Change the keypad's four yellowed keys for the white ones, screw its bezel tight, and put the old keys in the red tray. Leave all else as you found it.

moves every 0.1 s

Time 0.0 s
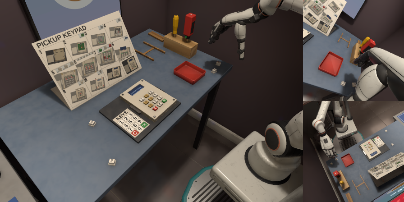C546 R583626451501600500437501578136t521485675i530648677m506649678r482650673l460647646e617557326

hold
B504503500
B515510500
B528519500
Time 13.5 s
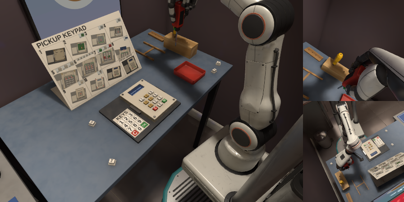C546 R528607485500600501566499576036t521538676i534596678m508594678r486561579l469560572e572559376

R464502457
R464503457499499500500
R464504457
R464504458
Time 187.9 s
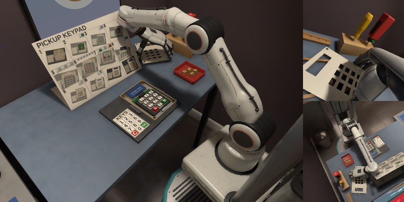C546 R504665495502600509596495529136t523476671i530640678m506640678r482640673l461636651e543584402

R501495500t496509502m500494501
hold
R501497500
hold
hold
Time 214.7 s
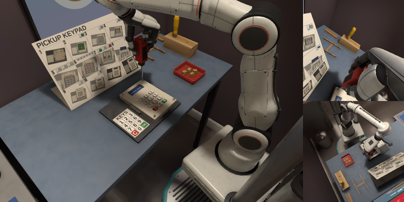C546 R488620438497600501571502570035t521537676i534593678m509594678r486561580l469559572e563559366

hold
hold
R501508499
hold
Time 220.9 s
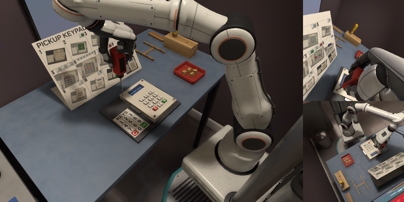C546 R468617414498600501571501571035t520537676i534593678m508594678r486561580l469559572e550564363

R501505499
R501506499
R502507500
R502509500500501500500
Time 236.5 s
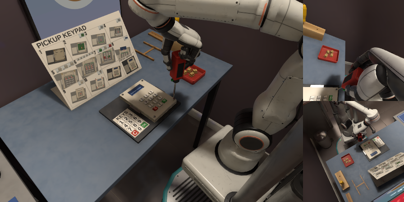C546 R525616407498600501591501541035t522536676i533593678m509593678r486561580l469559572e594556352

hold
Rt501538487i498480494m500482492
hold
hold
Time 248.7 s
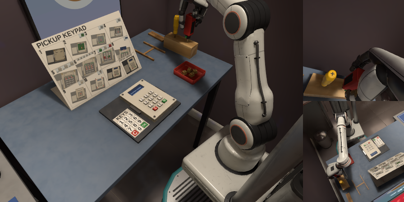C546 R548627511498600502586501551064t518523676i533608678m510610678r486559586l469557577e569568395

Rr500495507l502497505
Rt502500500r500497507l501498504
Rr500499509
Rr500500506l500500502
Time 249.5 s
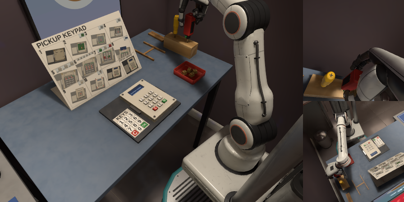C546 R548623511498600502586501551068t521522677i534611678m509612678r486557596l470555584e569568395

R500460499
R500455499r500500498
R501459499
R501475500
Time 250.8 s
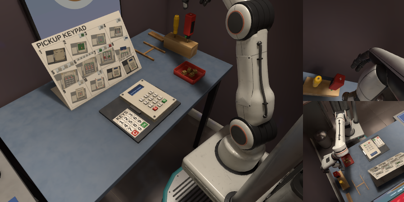C546 R551596502497600503586501551087t522513677i534621678m509621678r486557594l469555585e570565391

R505483480t500498500
R502494493
hold
hold
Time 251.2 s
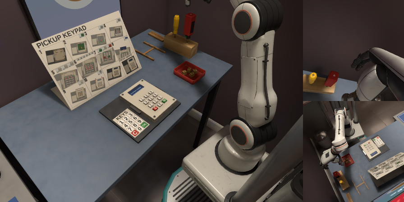C546 R553592497497600502586501551090t521511677i534622678m509622678r486557594l469555585e572563387

hold
hold
hold
hold
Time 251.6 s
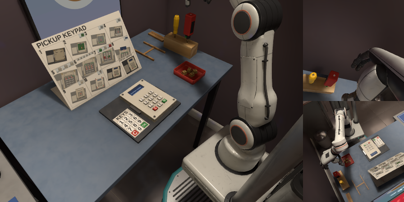C546 R553592497498600502586501551090t521511677i534622678m509622678r486557594l469555585e572563387

hold
hold
hold
hold
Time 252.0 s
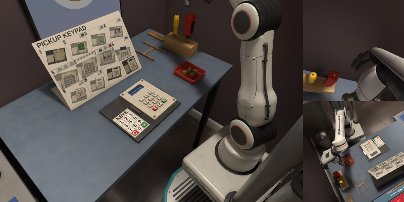C546 R553592497498600502586501551090t521511677i534622678m509622678r486557594l469555585e572563387

done
